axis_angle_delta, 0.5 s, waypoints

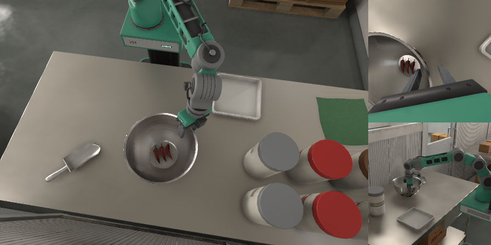R 605 272 89, 14 -15 -98, -69 69 -21, 52. Camera 883 292 836, -38 -5 -92, -15 99 1

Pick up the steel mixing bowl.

position: 0.1 -0.1 -0.8; rotation: 0.56 -0.74 0.37 0.3; gripper: 1.2
